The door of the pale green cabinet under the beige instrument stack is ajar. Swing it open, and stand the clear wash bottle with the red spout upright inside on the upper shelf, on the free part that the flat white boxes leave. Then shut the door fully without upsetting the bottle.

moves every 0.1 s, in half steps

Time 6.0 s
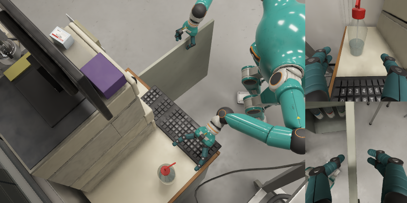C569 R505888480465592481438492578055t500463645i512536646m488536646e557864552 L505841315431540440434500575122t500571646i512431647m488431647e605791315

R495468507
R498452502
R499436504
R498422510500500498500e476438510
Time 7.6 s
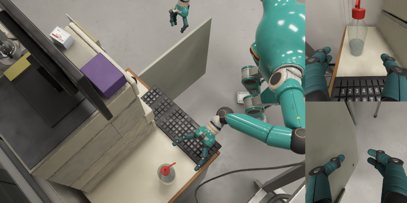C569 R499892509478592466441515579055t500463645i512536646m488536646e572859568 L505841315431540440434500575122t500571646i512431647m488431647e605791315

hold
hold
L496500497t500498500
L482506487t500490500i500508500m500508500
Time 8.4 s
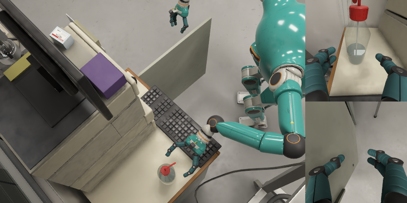C569 R499893508478592466441515579055t500463645i512536646m488536646e572859568 L495844307431540440434500575097t500556645i512442647m488442647e600797313

L500500500500500500500t500504501
Lt500497502i500509501m500509501
Lt500488501i500514500m500514500
Lt500485500i500513500m500513500
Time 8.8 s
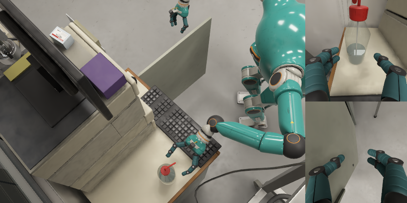C569 R499892508478592466441515579055t500463645i512536646m488536646e572859568 L495844307431540439434500575079t500550647i512454647m488454647e600797313

Lt500487499
Lt500506499i500494500m500494500
Lt500511499i500488499m500488499
hold
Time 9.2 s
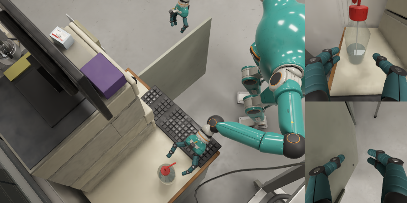C569 R499892508478592466441515579055t500463645i512536646m488536646e572859568 L495844307431540439434500575085t500552646i512450647m488450647e600797313

hold
Li500498500m500498500
Lt500501500
hold
L502498498
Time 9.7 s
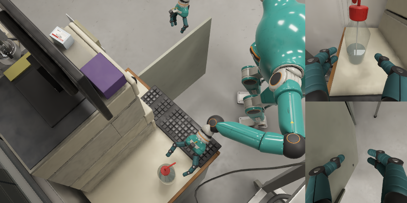C569 R499892508478592466441515579055t500463645i512536646m488536646e572859568 L495844307431540439434500575092t500555646i512446646m488446646e600797313

L512482502497502495500
L525464508494504491500
L534448516490504488500
L535438520490502486500
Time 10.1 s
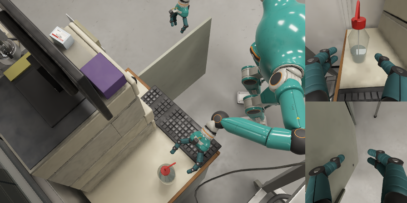C569 R499892508478592466441515579055t500463645i512536646m488536646e572859568 L501835309433541439436509576092t500555646i512446646m488446646e604791315

L532430526493500484500
L527426529497500483500
L516426535507500485500
L503430539518500489500
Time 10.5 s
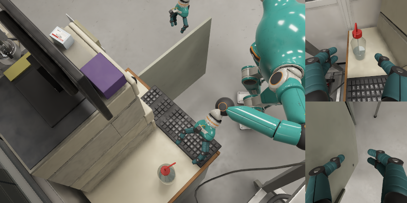C569 R499892508478592466441515579055t500463645i512536646m488536646e572859568 L506820316437549440438515577092t500555646i512446646m488446646e609786318

L489448537523502494500
L480464531525504498500
L478478522522504502500
L481488517518502503500
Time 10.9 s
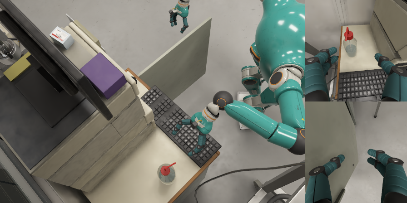C569 R499892508478592466441515579055t500463645i512536646m488536646e572859568 L502813323436560451440502580092t500555646i512446646m488446646e603791315

L484492511514500502500
L489494506512500500500
L491496505510502502500
L491496506510502502500
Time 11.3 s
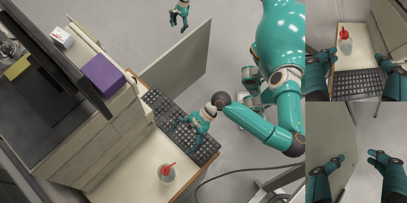C569 R499892508478592466441515579055t500463645i512536646m488536646e572859568 L500812325435563457441494580092t500555646i512446646m488446646e599796313

L491496505510500502500
L489498502510498502500
L489498502508498501500
L491498503508500501500
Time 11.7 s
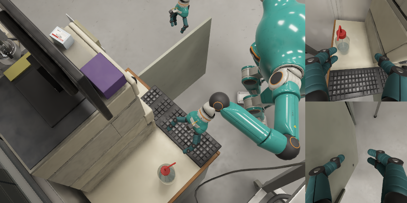C569 R499892508478592466441515579055t500463645i512536646m488536646e572859568 L497811325435565461440487579092t500555646i512446646m488446646e595801312

L491498503508500501500
L491498503508498501500
L489500502506498501500
L489500502506498499500
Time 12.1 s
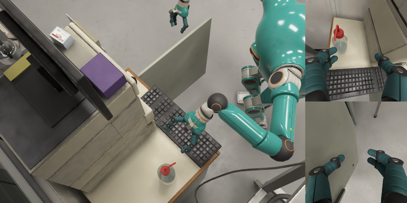C569 R499892508478592466441515579055t500463645i512536646m488536646e572859568 L495811326435567464440483578092t500555646i512446646m488446646e591805312

L491500503506498499500
L491500503504498501500
L492502501502498500500
L489500502504498501500
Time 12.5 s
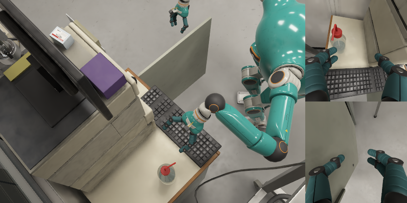C569 R499892508478592466441515579055t500463645i512536646m488536646e572859568 L494811326435568466439480576092t500555646i512446646m488446646e586809312

L487502504504496501500
L483504505502494500500
L479512506500492502500
L476522500498488502500
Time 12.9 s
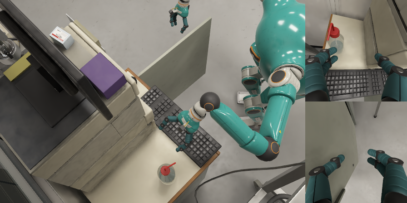C569 R499892508478592466441515579055t500463645i512536646m488536646e572859568 L490813327437568463435479573092t500555646i512446646m488446646e580813313

L482536487491484503500
L488546478487482504500
L495554473483480503500
L497558471481478503500
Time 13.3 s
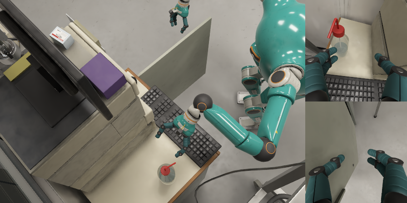C569 R499892508478592466441515579055t500463645i512536646m488536646e572859568 L487823322442562448425484564092t500555646i512446646m488446646e578816314

L501560470481478505500
L504558468479478504500
L505552470479478502500
L505550474480478500500
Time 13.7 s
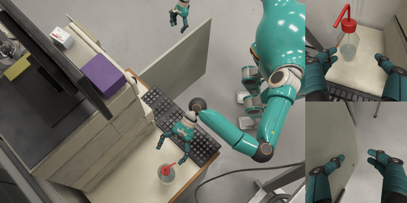C569 R499892508478592466441515579055t500463645i512536646m488536646e572859568 L488835315451552430416492553092t500555646i512446646m488446646e577821314

L505540483480480498500e478522508
L506530489482480497500e476510512
L507520495486480498500e473510514
L504510499490484498500e478504512
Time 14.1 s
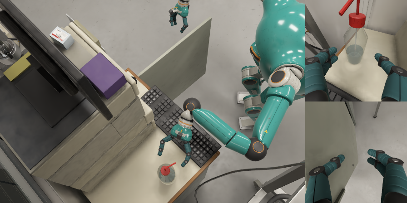C569 R499892508478592466441515579055t500463645i512536646m488536646e572859568 L490841312463543418408499540092t500555646i512446646m488446646e572824316

L502512502494492497500
hold
hold
hold
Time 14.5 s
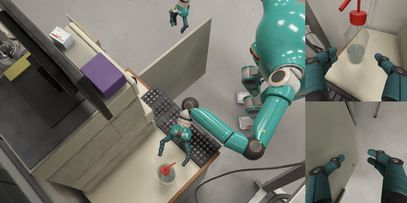C569 R499892508478592466441515579055t500463645i512536646m488536646e572859568 L490841312465542416408500538092t500555646i512446646m488446646e570825317

L494506489498494500500
L486514477498488502500e486498508
L481520468496484501500e479494513
L478518462496484501500e477498514
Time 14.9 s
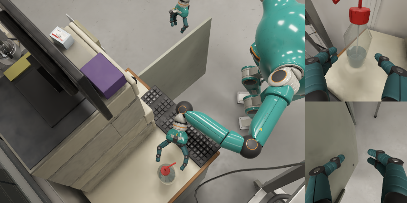C569 R499892508478592466441515579055t500463645i512536646m488536646e572859568 L487845306473540412404500529092t500555646i512446646m488446646e567825319

L481514460496488501500e488492508
L485508459e495488503
L489500461500498500500e507488497
L491502470
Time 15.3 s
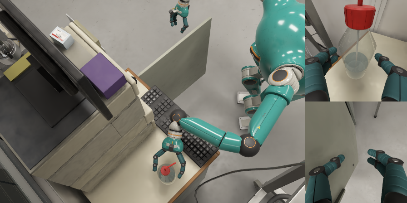C569 R499892508478592466441515579055t500463645i512536646m488536646e572859568 L484846298477539411403500525092t500555646i512446646m488446646e565823320

L495502483
hold
hold
hold
Lt500495500i500505500m500505500
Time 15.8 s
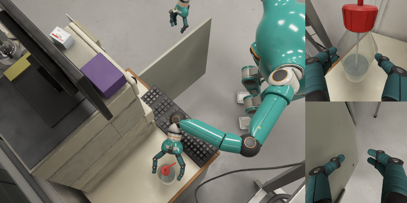C569 R499892508478592466441515579055t500463645i512536646m488536646e572859568 L484846297477539411403500525091t500555646i512446646m488446646e566823319

hold
Lt500495500i500505500m500505500
Li500505500m500505500
Li500505500m500505500
Lt500498500i500505500m500505500
Lt500497500i500505500m500505500
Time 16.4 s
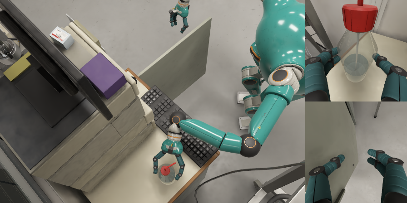C569 R499892508478592466441515579055t500463645i512536646m488536646e572859568 L484846297477539411403500525076t500549646i512456646m488456646e566823319

Lt500497500i500505500m500505500
Lt500497500i500505500m500505500
Lt500496500i500505500m500505500
Lt500496500i500499500m500505500
Lt500497500i500502500m500502500
Lt500491499i500508499m500507499
Lt500484499i500513499m500512499
L500496500t500483498i500514498m500513498
L500484500t500481497i500515498m500515498
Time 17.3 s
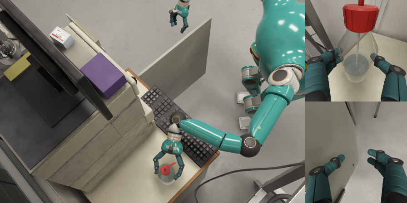C569 R499892508478592466441515579055t500463645i512536646m488536646e572859568 L484846297477539411403501525066t500544645i512461646m488461646e566823319

L500466500
L502448500
L502440500t500482498
L500458500
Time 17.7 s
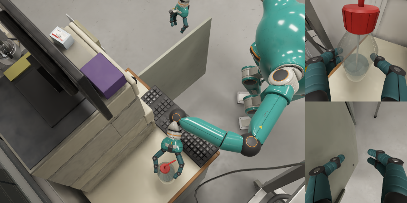C569 R499892508478592466441515579055t500463645i512536646m488536646e572859568 L484837297477539411403500525066t500544645i512461646m488461646e566820320

hold
hold
hold
L516498525e505484497
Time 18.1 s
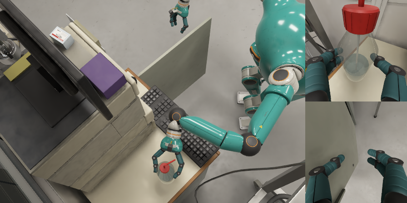C569 R499892508478592466441515579055t500463645i512536646m488536646e572859568 L484835297477539411403500525066t500544645i512461646m488461646e566819320

L532496548500502502500e511480496
L541494558e511486496
Re502496502 L543496558500502500500e509482497
L537500555e504482501
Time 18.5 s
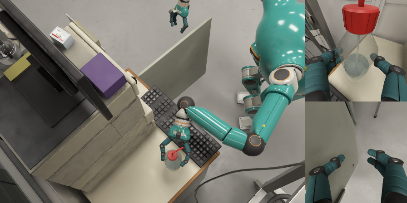C569 R499893508478592466441515579055t500463645i512536646m488536646e572859568 L492834310475539411404500527066t500544645i512461646m488461646e568815319

Re498500500 L530498548e501466506
L529496546500500500500e502444511
L531496544500502500500e503434515
L532498546e500434520
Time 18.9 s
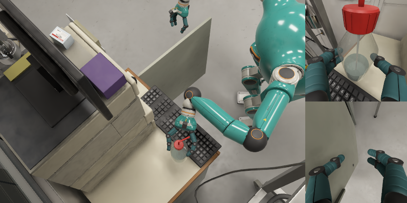C569 R499892508478592466441515579055t500463645i512536646m488536646e572859568 L499834320474539412404500529066t500544645i512461646m488461646e568805321

L534498551e497432526
L537496557500502498500e494432533
L543494568e489432541
L549496578500502500500e485428552
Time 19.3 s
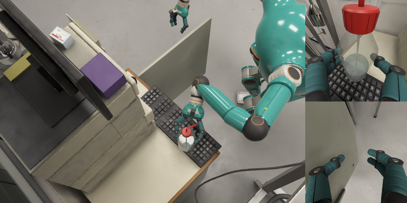C569 R499892508478592466441515579055t500463645i512536646m488536646e572859568 L507834334472539412405500530066t500544645i512461646m488461646e567790328

L552498584500502500500e481426564
L551498588500502500500e475434571
L551498592500502500500e472442578
L550500594502502498500e471452582
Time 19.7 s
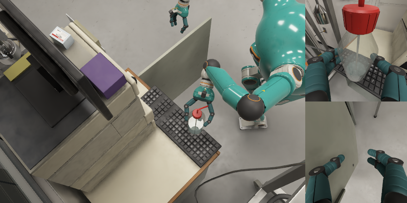C569 R499893508478592466441515579055t500463645i512536646m488536646e572859568 L518834353470538413405500532066t500544645i512461646m488461646e562776343

L548502598502504498500e468460588
L544510597500504500500e462472591
L543524593500504500500e456488598
L536544584500506498500e452506597
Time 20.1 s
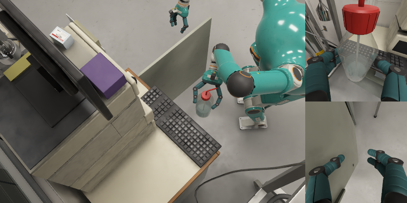C569 R499892508478592466441515579055t500463645i512536646m488536646e572859568 L528837373467538414407500536066t500544645i512461646m488461646e554769363

L526568570502506498500e449526595
L518590550502506498500e449538591
L506602523502506498500e456546579
L495604503502506498500e458558555
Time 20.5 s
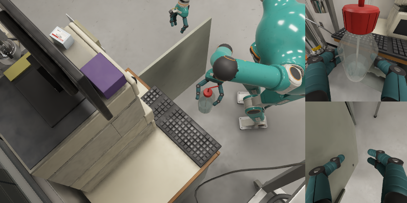C569 R499892508478592466441515579055t500463645i512536646m488536646e572859568 L531857382463538415408500540066t500544645i512461646m488461646e543776382

L490604490502504498500e456574531
L489606484e458580521
L489604484
L491602484500498500500
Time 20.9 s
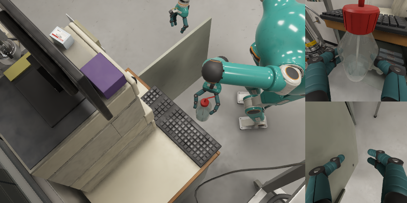C569 R499892508478592466441515579055t500463645i512536646m488536646e572859568 L528880378463539415408500540066t500544645i512461646m488461646e534794388

L493602484500496500500
L494604487502492500500
L496604489502488500500
L496604489500484500500e489598494
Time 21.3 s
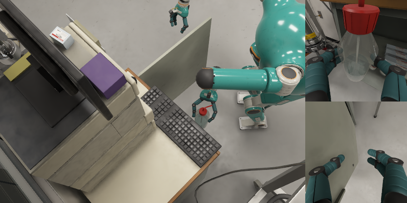C569 R499892508478592466441515579055t500463645i512536646m488536646e572859568 L527903375470538413405500533066t500544645i512461646m488461646e529815390

L492604488500482500500e495596493
L482598485502482500500
L465590480502484500500
L442574473502488500500
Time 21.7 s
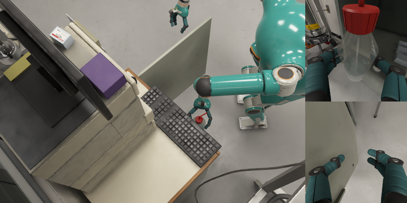C569 R499892508478592466441515579055t500463645i512536646m488536646e572859568 L521925371482538409402500519066t500544645i512461646m488461646e529835389

L422550470e507546473
L408526468e507536461
L403510463500504500500e507526461
L404502459500506500500e506520465
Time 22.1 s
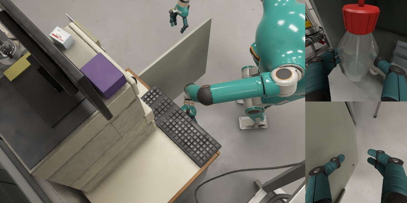C569 R499892508478592466441515579055t500463645i512536646m488536646e572859568 L501930363483538409402500519066t500544645i512461646m488461646e531844383

L405500453502506500500e509522463
L408500445502506500500e509522469
L413500438500506500500e511526471
L425502440500506502500e510528479
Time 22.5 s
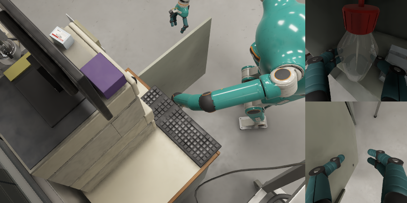C569 R499893508478592466441515579055t500463645i512536646m488536646e572859568 L483931350481539410402501521066t500544645i512461646m488461646e533850377

L435506444500506502500
L449512456
L466522472502504500500
L480524486
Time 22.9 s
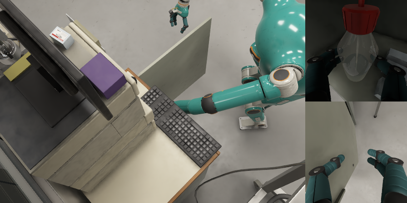C569 R499892508478592466441515579055t500463645i512536646m488536646e572859568 L473935341479539410403500523066t500544645i512461646m488461646e536858377

L490524496
L498518502
hold
L498502502500502500500
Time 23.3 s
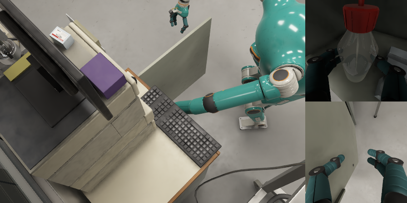C569 R499892508478592466441515579055t500463645i512536646m488536646e572859568 L473938341478539411403500524066t500544645i512461646m488461646e538863380

hold
hold
Lt500490499i500508499m500508499
Lt500499500i500501500m500501500
Lt500501500i500499500m500499500
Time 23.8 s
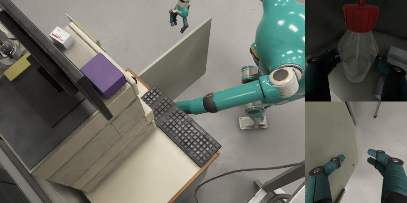C569 R499892508478592466441515579055t500463645i512536646m488536646e572859568 L473938341477539411403500525068t500545645i512460646m488460646e538863380

Lt500502500i500497500m500497500
Lt500503500i500496500m500496500
Lt500507500i500492500m500492500
Lt500511500i500487500m500487500
Lt500508500
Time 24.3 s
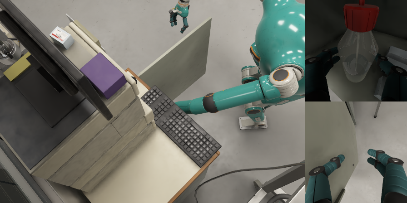C569 R499892508478592466441515579055t500463645i512536646m488536646e572859568 L473938341477539411403500525088t500554645i512449647m488449647e538863380

Lt500504500
hold
hold
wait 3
L505500509
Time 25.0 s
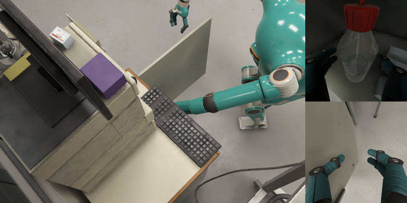C569 R499892508478592466441515579055t500463645i512536646m488536646e572859568 L473938341477539411403500525094t500556646i512445646m488445646e538863380

L509498528
L513494551
L520492571
L530490582
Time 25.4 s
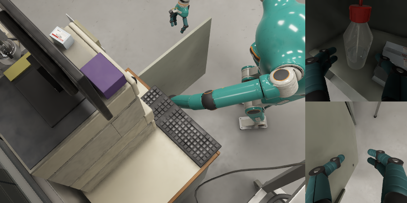C569 R499892508478592466441515579055t500463645i512536646m488536646e572859568 L476937354477539411403500525094t500556646i512445646m488445646e536860383

L544486587
L555484581
L559484569
L548488551
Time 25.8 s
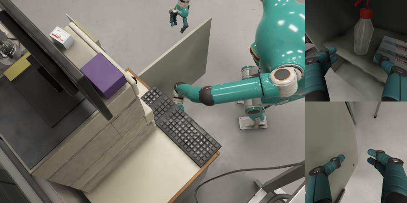C569 R499892508478592466441515579055t500463645i512536646m488536646e572859568 L488933370477539411403500525094t500556645i512445646m488445646e534854386

L524494523
hold
L500502500500500500500
L500502500
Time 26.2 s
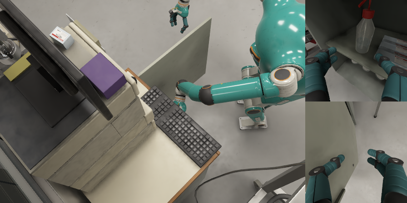C569 R499892508478592466441515579055t500463645i512536646m488536646e572859568 L489933372477539411403500525094t500556645i512445646m488445646e533854387

hold
L511500504
L536500514502500498500
R507500493 L560500517509500497500
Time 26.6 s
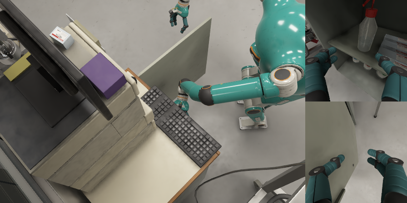C569 R499892508478592466441515579055t500463645i512536646m488536646e572859568 L495933374477541412403500525094t500556645i512445646m488445646e533853386

R522500478498502498500 L581500504515498497500
R535502465499502496500 L592500488519498495500
R540502460499502496500 L596502472521500494500
R540502458499504496500 L596502464524498492500
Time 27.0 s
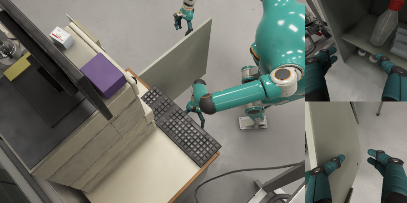C569 R506893501480592466443518580055t500463645i512536646m488536646e572860568 L514934371478554419403500526094t500556645i512445646m488445646e532846373

R543504453497504493500 L594504460524496492500e512472423
R546504447495504493500 L593508457522496492500e516478430
R549504440493506493500 L595510458520496491500
R555504430494506491500 L595512458518496491500
